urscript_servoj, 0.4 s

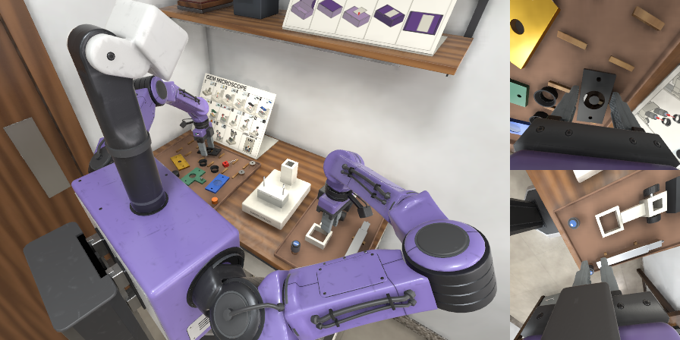R joints 130 43 51 115 -43 -84 -8, 450 -170 172, 0 0 -100, 100 0 0, 22. L joints 117 40 -3 63 6 -60 -80, 531 539 25, 3 -11 -99, 91 42 -1, 58. Torso joints 824. Base. Camera -64 -403 812, 53 55 -64, 72 -69 0
servoj([2.2640, 0.7473, 0.8873, 1.9997, -0.7524, -1.4648, -0.1389]) # right
rq_move(195) # right
servoj([2.0488, 0.6928, -0.0606, 1.0924, 0.1065, -1.0495, -1.3910]) # left
rq_move(98) # left
set_torso([0.824])
set_base([0.000, 0.000, 0.0000])

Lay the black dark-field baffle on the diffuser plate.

servoj([2.0418, 0.6933, -0.0571, 1.0861, 0.1079, -1.0505, -1.3919]) # left
rq_move(144) # left
set_base([0.000, 0.000, -0.0003])
